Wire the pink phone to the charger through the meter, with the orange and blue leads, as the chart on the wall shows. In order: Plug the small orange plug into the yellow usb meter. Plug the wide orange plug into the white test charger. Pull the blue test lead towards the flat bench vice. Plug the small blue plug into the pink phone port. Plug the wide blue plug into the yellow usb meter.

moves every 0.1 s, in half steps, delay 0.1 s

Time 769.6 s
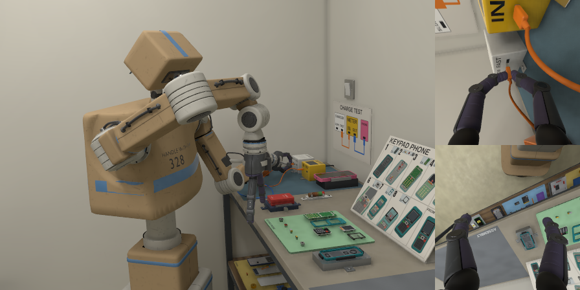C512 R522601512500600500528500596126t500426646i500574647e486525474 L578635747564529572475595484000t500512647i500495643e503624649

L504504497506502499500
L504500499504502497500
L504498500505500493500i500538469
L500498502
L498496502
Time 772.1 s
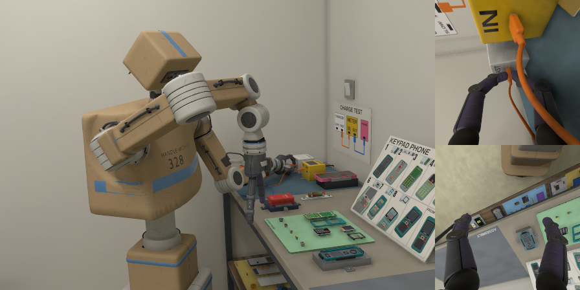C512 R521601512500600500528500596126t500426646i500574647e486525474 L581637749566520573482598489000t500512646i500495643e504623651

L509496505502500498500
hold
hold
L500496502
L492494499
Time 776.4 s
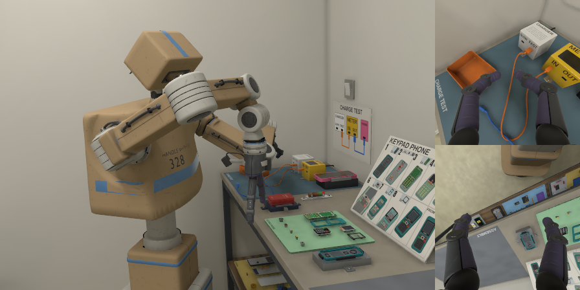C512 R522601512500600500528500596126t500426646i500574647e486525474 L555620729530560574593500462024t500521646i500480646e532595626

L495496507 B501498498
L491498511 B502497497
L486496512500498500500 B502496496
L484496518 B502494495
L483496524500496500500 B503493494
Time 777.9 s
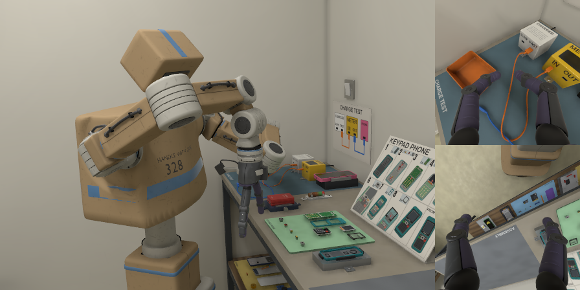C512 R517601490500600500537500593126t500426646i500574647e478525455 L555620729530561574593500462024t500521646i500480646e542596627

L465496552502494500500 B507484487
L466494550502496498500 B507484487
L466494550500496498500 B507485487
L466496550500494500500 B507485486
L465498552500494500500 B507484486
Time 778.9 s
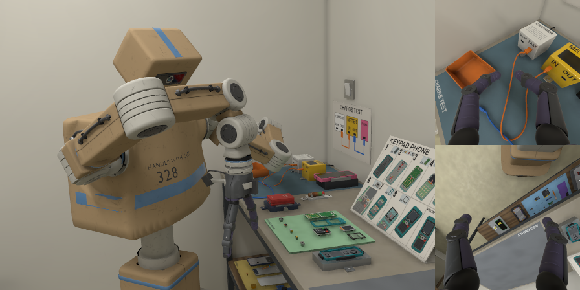C512 R510601466500600500545500589126t500426646i500574647e467525435 L555620729530561573592500462024t500521646i500480646e546594625

L473496539 B506488490
L476496533500496498500 B505489491
L478494532500496498500 B504490492
L480496528 B504492493
L483496524500498500500 B503493494
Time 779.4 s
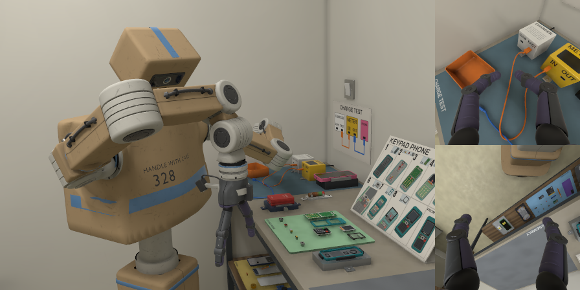C512 R506601458500600500548500588126t500426646i500574647e463525428 L556620728530560574593500462024t500521646i500480646e547593624

L485498520 B503494495
L486496514500498500500 B502495496
L489496511 B501496497
B501498498
L496496501
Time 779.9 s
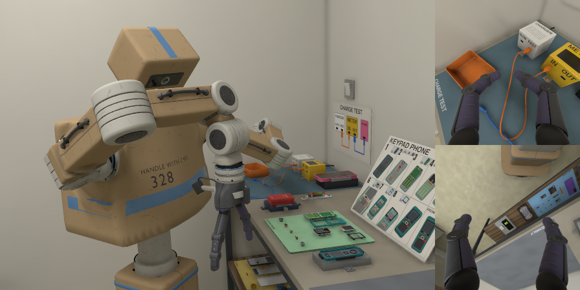C512 R505601455500600500550500587126t500426646i500574647e461525425 L555620728530561574592500462024t500521646i500480646e546592623

hold
hold
hold
L494500483502496500500t500499500
L494506465502492500500t500492497i500511496
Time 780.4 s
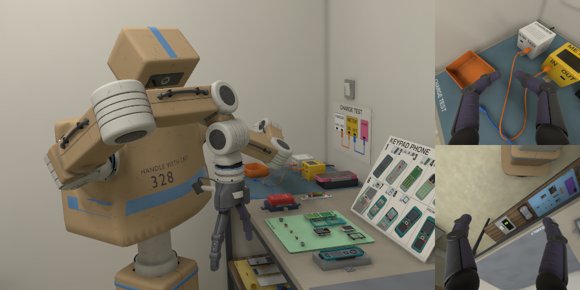C512 R505601455500600500550500587126t500426646i500574647e461525425 L555621727529560574593500463023t500521646i500480646e547593622

L492510449504486499500t500497500i500502500
L489514438506480499500t500490497i500514495
L489518426508474499500t500502501i500497501
L488522416510466499500t500503501i500496502
L487526410512462497500
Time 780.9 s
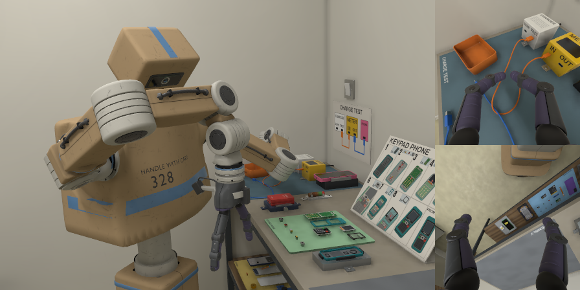C512 R505601455500600500550500587126t500426646i500574647e461525426 L553626710514556582598501482013t500516645i500486645e549598598

L485528406514460498500
L486526414514462500500
L487522424510468499500
L487520438508474501500
L490516450506482501500
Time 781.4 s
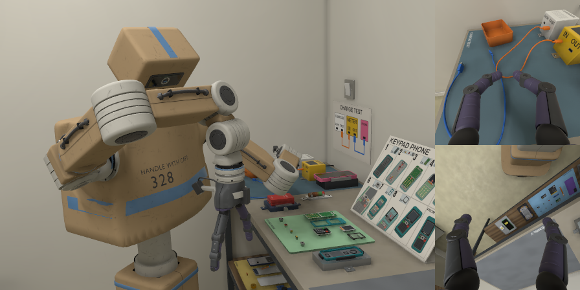C512 R505601455500600500550500587126t500426646i500574647e462525426 L549632689489547588599500512018t500518646i500483647e543600574

L492512463504488500500
L493508475
L496504487
hold
hold
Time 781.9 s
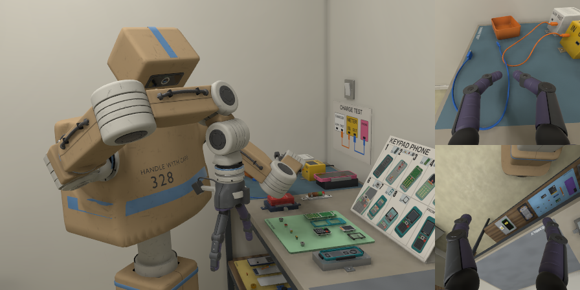C512 R505601455500600500550500587126t500426646i500574647e461525426 L548635683484545588598500517018t500518646i500483647e541600569

L495510509500496500500i500502499
L494522519498494500500t500499500i500501500
L495530528498492498500
L492532531498490498500
L490530531500492500500
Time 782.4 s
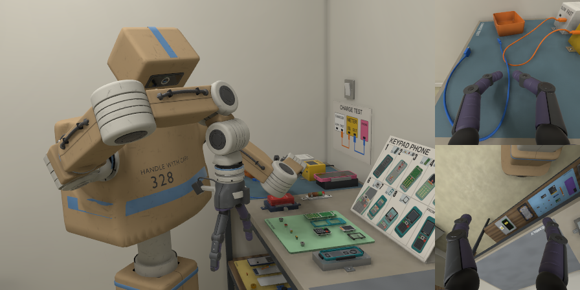C512 R505601455500600500550500587126t500426646i500574647e461525426 L547641688479546586597500524016t500517646i500484647e543601576

L491524525
L494516517
L495510511
hold
L496502501t500501501i500499500
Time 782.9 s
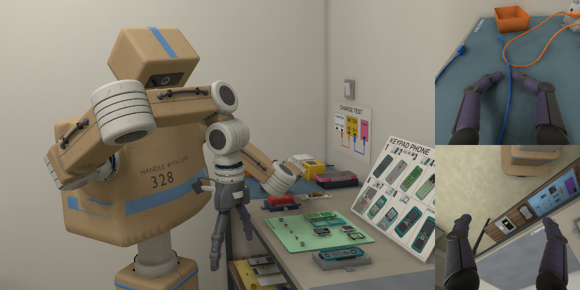C512 R505601455500600500550500587126t500426646i500574647e461525426 L546645693478545586597500525016t500516645i500484646e543604581

Li500499500
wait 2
L500500500t500496500i500504500
L502496500
L502496500t500495500i500505500
Lt500495500i500505500
Lt500495500i500505500
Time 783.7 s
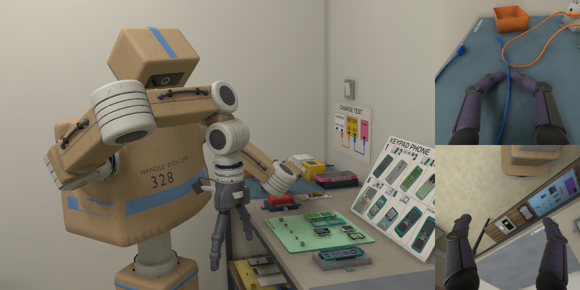C512 R505601455500600500550500587126t500426646i500574647e461525426 L547645693478545586597500525007t500512646i500488646e543603581

Lt500495500i500505500
Lt500495500i500505500
Lt500494500i500505500
Lt500493499i500507499
Lt500496498i500504498
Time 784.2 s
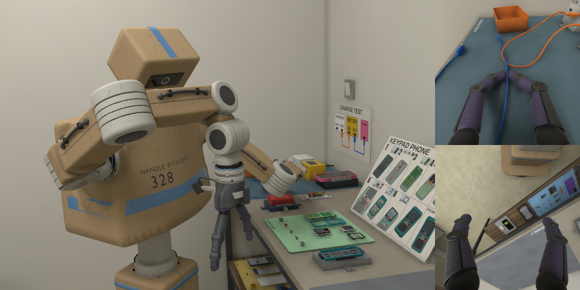C512 R505601455500600500550500587126t500426646i500574647e461525426 L547645693478545586597500525001t500508648i500491648e543603581

Lt500483491i500523488
Lt500472483i500538475
Lt500465476i500547463
Li500546464
hold
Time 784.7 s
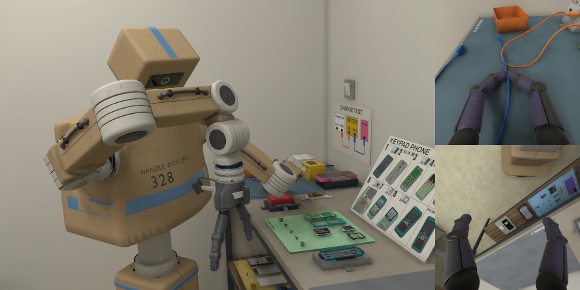C512 R505601455500600500550500587126t500426646i500574647e461525426 L547645693478545586597500525000t500507647i500492647e543603581

L499492494498500500500
L497486488494502499500
L500482480492504497500t500468479i500543468
L501480474488504497500t500473484i500536476
L500480466486504498500t500479489i500529484
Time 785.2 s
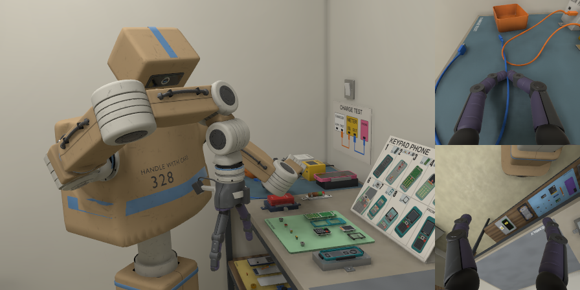C512 R505601455500600500550500587126t500426646i500574647e461525426 L547643689480551584597500523000t500507647i500492647e544600578

L501482460484506498500t500481491i500525487
L503484458482506496500
L504484454482506496500
L502486454484504498500i500526486
L501488456486504498500t500481490
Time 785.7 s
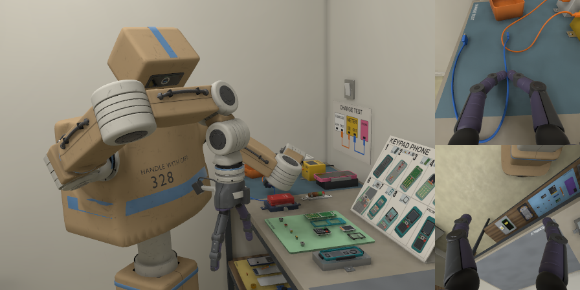C512 R505601455500600500550500587126t500426646i500574647e461525426 L548640678486562577598500518000t500507648i500492648e547593571

L504490454484504496500
L502492454484504496500
L502496454488504499500
L503498458490504499500
L503500462
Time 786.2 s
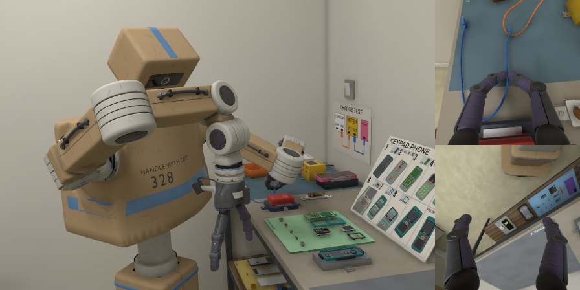C512 R505601455500600500550500587126t500426646i500574647e461525426 L550639666491572569599500513000t500507648i500492648e547586564

L502502468496500500500
L501504476
L500504482
L497502490
hold
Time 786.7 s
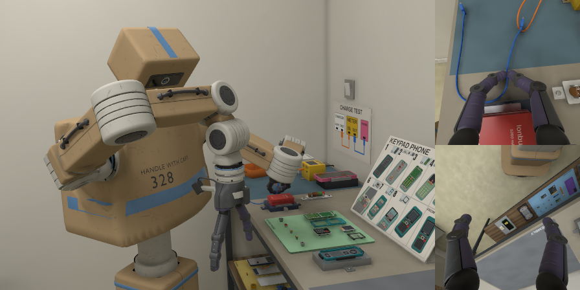C512 R505601455500600500550500587126t500426646i500574647e461525426 L551640659491573567599500513000t500508648i500492648e544586559

hold
hold
L500488502
L501478504498500500500
L503470504494500499500
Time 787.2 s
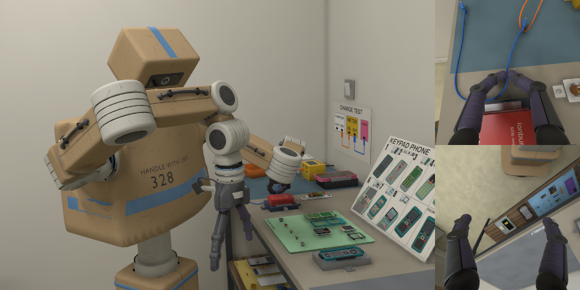C512 R505601455500600500550500587126t500426646i500574647e461525426 L551639659491574567599500513000t500508648i500492648e545584560

L504466502492500499500
L506462499492500499500
L507460495492500499500
L507464489490500499500
L508466485490500499500
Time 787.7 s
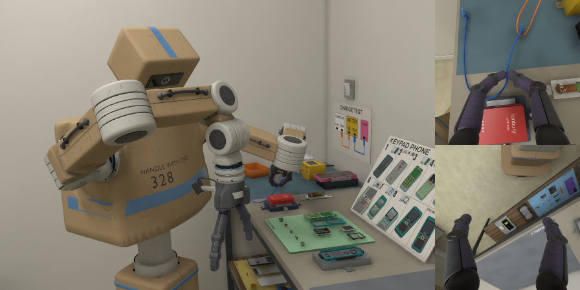C512 R505601455500600500550500587126t500426646i500574647e461525426 L553630658492578562599500513000t500507648i500492648e551574563

L508470483492500499500
L508476481
L506482483498500500500
L504488486
L499492492
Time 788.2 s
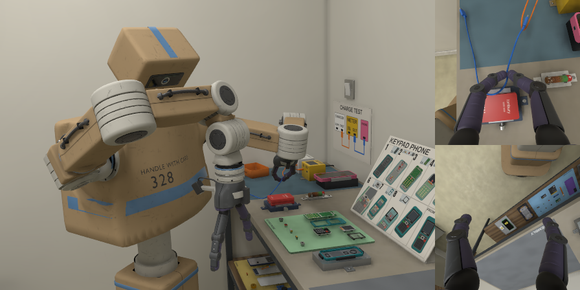C512 R505601455500600500550500587126t500426646i500574647e461525426 L556625654493581558599500513000t500508648i500492648e551568561

hold
hold
hold
hold
hold
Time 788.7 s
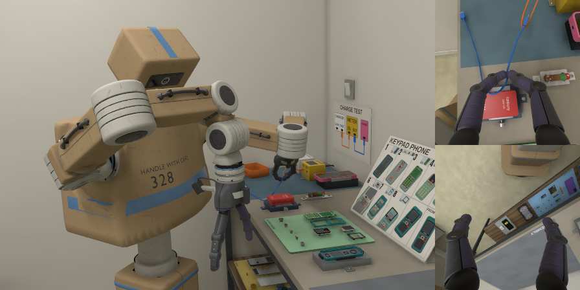C512 R505601455500600500550500587126t500426646i500574647e461525426 L556625653493581558599500513000t500508648i500492648e551568561

L495496507502500500500
L492494517504500500500
L489492525506498501500
L486490531510498501500e503508508
L485490536514498502500
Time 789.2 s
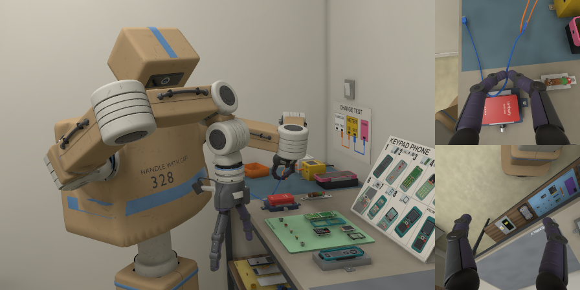C512 R505601455500600500550500587126t500426646i500574647e461525426 L554624658491578561599500513000t500507648i500492648e552569563

L483490538516498502500t500479489i500528485
L483490540516496502500t500481490i500526486
L483490542516496502500
L483490542516498502500
L483490538516498502500
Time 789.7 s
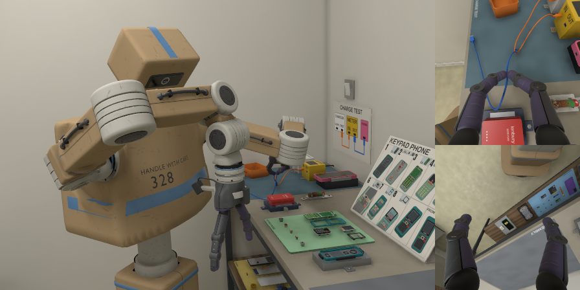C512 R505601455500600500550500587126t500426646i500574647e461525426 L551622669488570571599500516000t500507648i500492648e552577567

L486490533512498501500
L486492529510498501500
L489492521
L490494515504500500500
L493496509
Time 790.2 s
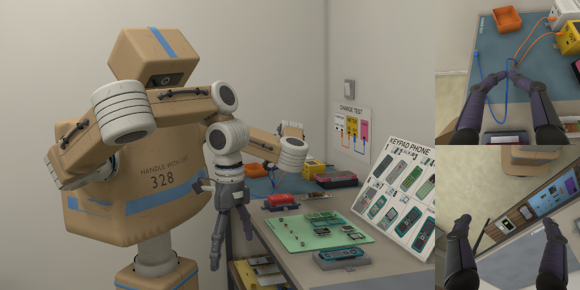C512 R505601455500600500550500587126t500426646i500574647e461525426 L548620676486563576598500518000t500507648i500492648e552581570

L496496503502500498500
hold
hold
hold
L502490498500504500500
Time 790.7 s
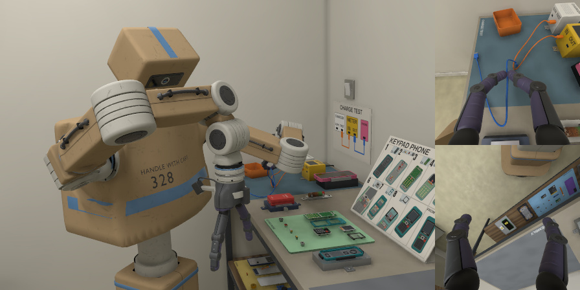C512 R505601455500600500550500587126t500426646i500574647e461525426 L547620677486562577598500518000t500507648i500492648e552581570

L508480497500508500500
L515472496500512500500
L519468494500516500500
L523468495500518500500
L525470493500520500500
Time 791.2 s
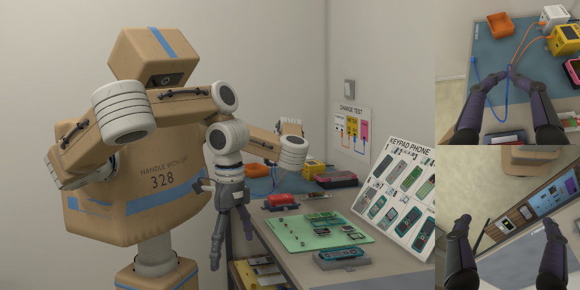C512 R505601455500600500550500587126t500426646i500574647e461525426 L552614676494562578600500507000t500507648i500492648e553577569

L523472493500518500500
L521476493502516500500
L519482494502512500500
L515486496500508500500
hold
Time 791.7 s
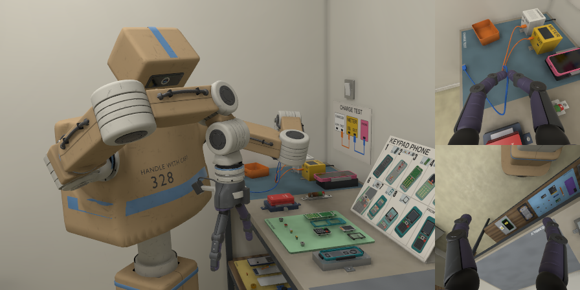C512 R505601455500600500550500587126t500426646i500574647e461525426 L558609675505562578600501493000t500507648i500492648e553574567

hold
hold
hold
hold
hold
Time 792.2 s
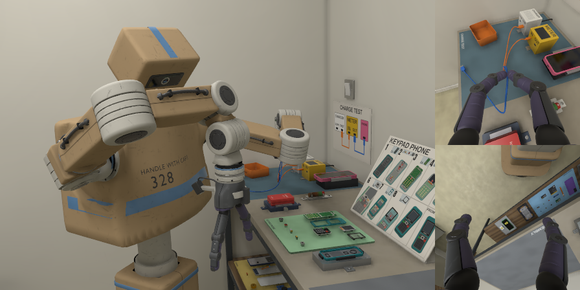C512 R505601455500600500550500587126t500426646i500574647e461525426 L559609675506562578600500493000t500507648i500492648e553574567

hold
L508500501
L518506502
L526512503
L530516504
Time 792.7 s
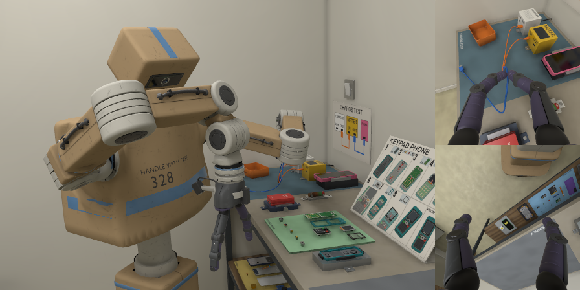C512 R505601455500600500550500587126t500426646i500574647e461525426 L562610675505562578600501493000t500507648i500492648e553575568

L528526505
L520536502500498498500
L502540498496490498500
L487538494494484499500
L473538493492480499500
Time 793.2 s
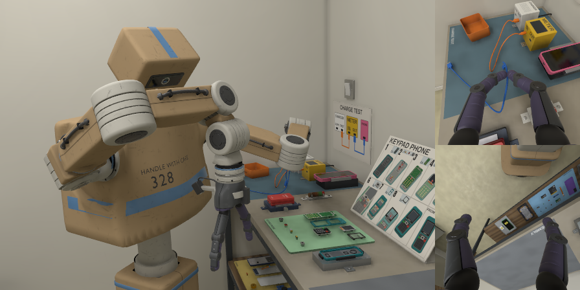C512 R505601455500600500550500587126t500426646i500574647e461525426 L566619676502564577600500498000t500507648i500492648e552579569

L467536490492480499500
L465532490492482499500
L463530489492484499500
L461530489494486499500
L459528489494488499500
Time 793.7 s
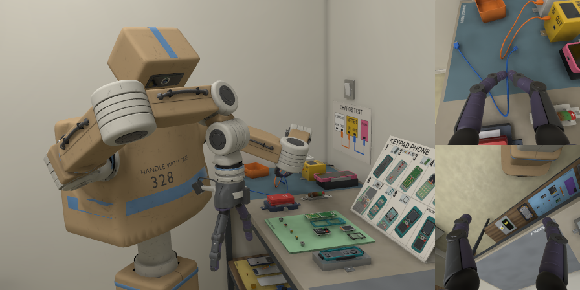C512 R505601455500600500550500587126t500426646i500574647e461525426 L558629673490569572599500514000t500507648i500492648e552582570

L459526489496490500500
L459526489496490500500
L459526491
L459524491498496500500
L463520491
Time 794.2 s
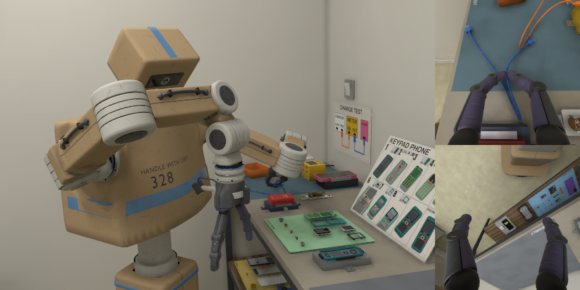C512 R505601455500600500550500587126t500426646i500574647e461525426 L547638670485571569598500522000t500508648i500492648e549586569

L469516492
L472514495
L478510495
L486504496
hold
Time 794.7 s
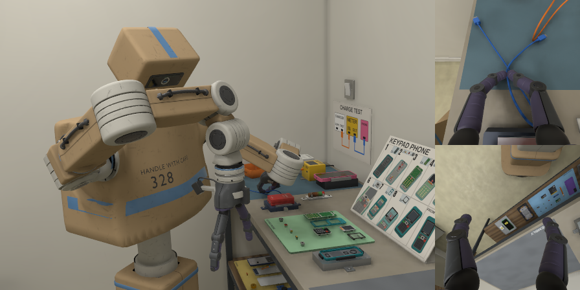C512 R505601455500600500550500587126t500426646i500574647e461525426 L540642668484571568597500523000t500508648i500492648e546590567

hold
hold
hold
L508496499
L518494498498502500500e510482499
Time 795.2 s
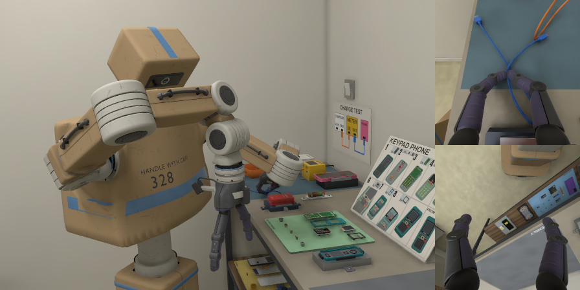C512 R505601455500600500550500587126t500426646i500574647e461525426 L540642668484571568597500523000t500508648i500492648e546590567

L527492495494504499500
L531492494492506499500
L535492492490508497500
L538492489490508497500
L538492485490508499500
